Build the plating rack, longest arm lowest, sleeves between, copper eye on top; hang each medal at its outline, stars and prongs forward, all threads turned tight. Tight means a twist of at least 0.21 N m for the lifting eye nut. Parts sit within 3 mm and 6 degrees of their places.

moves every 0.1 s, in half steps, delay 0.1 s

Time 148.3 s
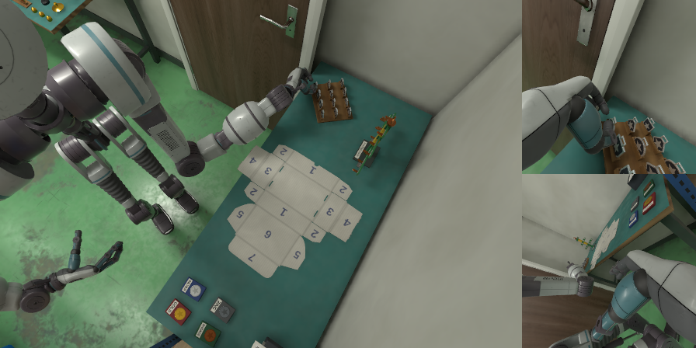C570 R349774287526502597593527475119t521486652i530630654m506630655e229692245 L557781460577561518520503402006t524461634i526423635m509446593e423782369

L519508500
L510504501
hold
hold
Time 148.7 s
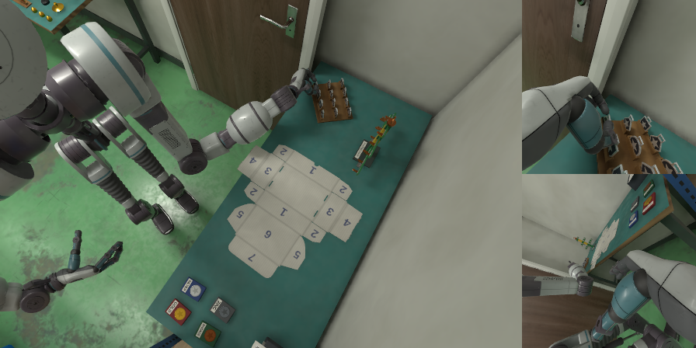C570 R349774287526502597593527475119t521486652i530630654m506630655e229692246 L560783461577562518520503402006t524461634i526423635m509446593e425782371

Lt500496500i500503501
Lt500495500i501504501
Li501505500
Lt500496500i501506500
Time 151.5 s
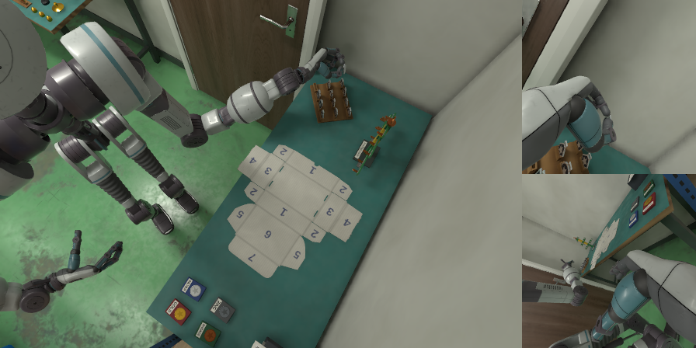C570 R349774287526502597593526475119t521486652i530630654m506630655e229692245 L582745452595528488482517403000t524457633i527428636m509444578e425783401

L577540438505526520500
L586550437501518525500e563472545
L586554437498512527500e575472519
L578556433495508526500e577476492
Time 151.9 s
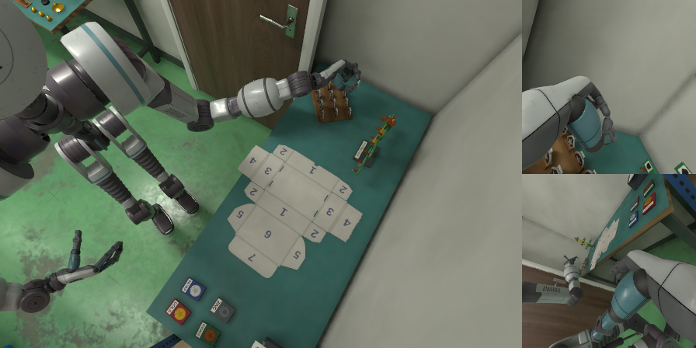C570 R349774287526502597593527475119t521486652i530630654m506630655e229692246 L601756437586544473463515408000t524457633i527428636m509444578e436777417

L570556423494506525500e573480474
L555556414496504524500e560486460
L535552405495504519500e541492449
L517548407495502515500e522500444
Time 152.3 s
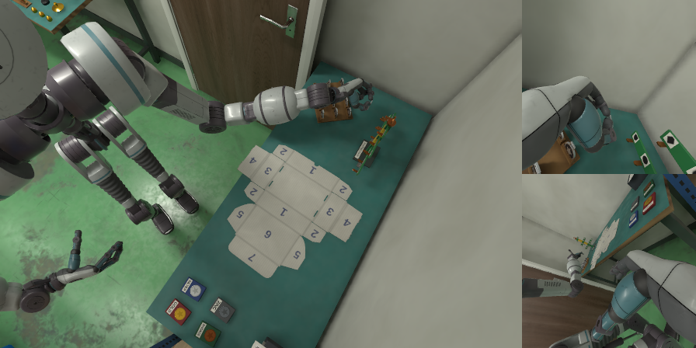C570 R349774287526502597593527475119t521486652i530630654m506630655e229692245 L612766422578555469459506409000t524457633i527428636m509444578e447774412

L508540418495502510500e512502450
L503530437495502508500e505502462
L501518460e503502475
L500510477e502502487
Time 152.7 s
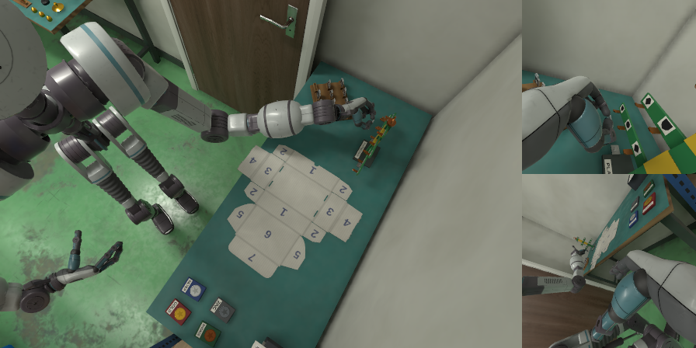C570 R349774287526502597593527475119t521486652i530630654m506630655e229692246 L613774406573559465458500409000t524457633i527428636m509444578e450774402

hold
L501500497498500501500
hold
hold
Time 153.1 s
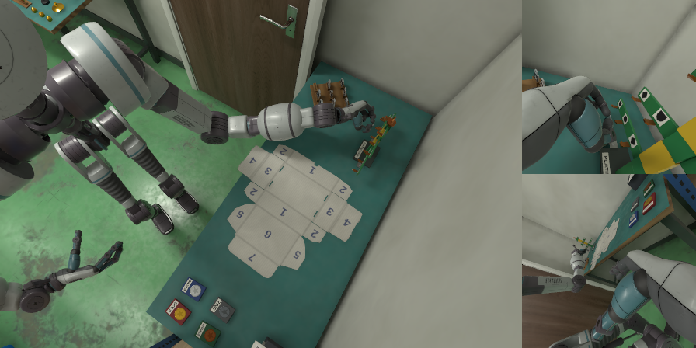C570 R349774287526502597593527475119t521486652i530630654m506630655e229692245 L613775404573559465458499409000t524457633i527428636m509444578e450774400

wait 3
L502500499495498503500
L507502496488496507500
L513502490483494511500
L516502488480494513500
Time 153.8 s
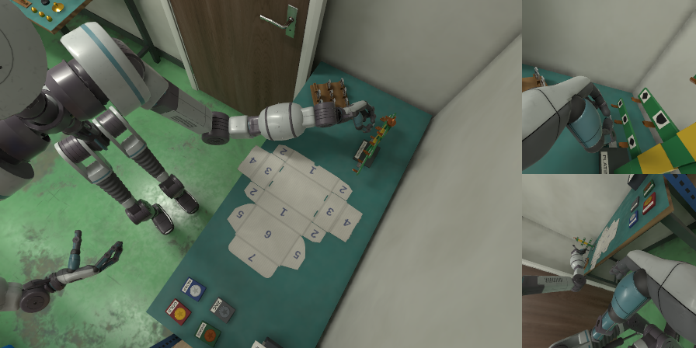C570 R349774287526502597593527475119t521486652i530630654m506630655e229692245 L614775404572559464459494409000t524457633i527428636m509444578e452774399

L516502488483496511500
L517502489488498507500
L514504492493500504500
L512502493497500502500t500496499i501505498
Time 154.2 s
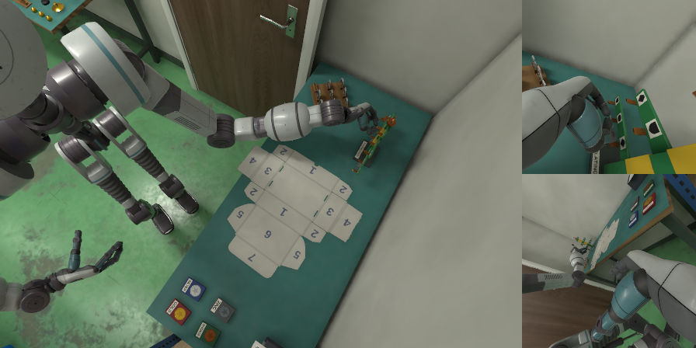C570 R349774287526502597593527475119t521486652i530630654m506630655e229692245 L617776401569559458463480409000t524457633i527428636m509444578e458771394

Lt500499499i500502499
Lt500501500i500499500
hold
L500500500t500501500i500498500
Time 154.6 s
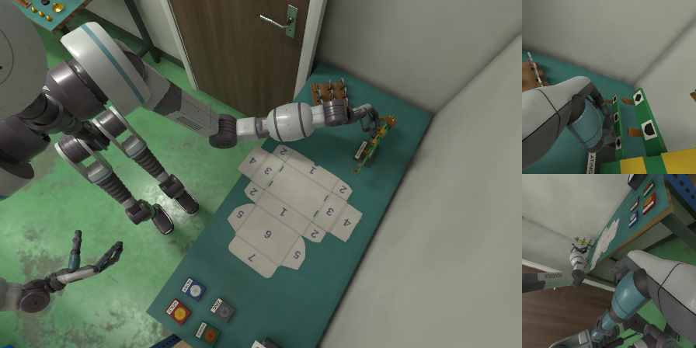C570 R349774287526502597593527475119t521486652i530630654m506630655e229692245 L619777400568559458463478410001t524457633i527428636m509444578e459770394

Lt500502500i500497500m500501505
Lt500501500i500498500m500502509
Lm500501510
Lm500500508
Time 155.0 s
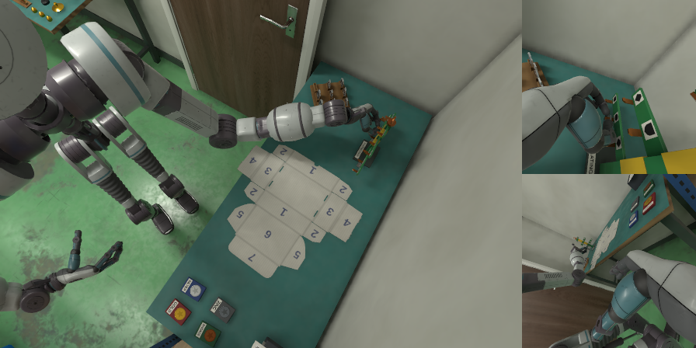C570 R349774287526502597593527475119t521486652i530630654m506630655e229692245 L619777400568559458463478410003t524459633i527425636m509446585e459770394

Lm500499505
Lm500500503
Lm500500502
hold
